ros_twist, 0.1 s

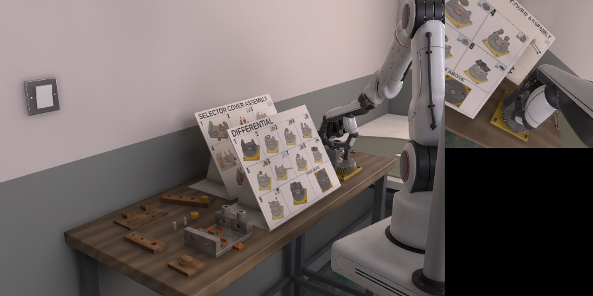R 573 -289 962, 8 2 -100, 97 24 8, 1, tips 25 51 153, 26 82 156, 9 63 91, -14 59 81, -31 59 73. Base. Camera -458 970 1457, 77 -57 -29, -60 -80 -2

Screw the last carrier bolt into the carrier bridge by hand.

twist: {linear: {x: 0.000, y: 0.000, z: 0.000}, angular: {x: 0.00, y: 0.00, z: 0.00}}
gripper: {position: 0.006}
thumb: {thumb_x: -0.041, thumb_y: 0.012, thumb_z: -0.002}
index: {index_x: 0.049, index_y: -0.010, index_z: -0.002}
middle: {middle_x: 0.000, middle_y: 0.006, middle_z: 0.014}
ring: {ring_x: 0.000, ring_y: 0.000, ring_z: 0.000}
little: {little_x: -0.002, little_y: -0.004, little_z: 0.009}
cmd_vel: {linear: {x: 0.000, y: 0.000}, angular: {z: 0.00}}
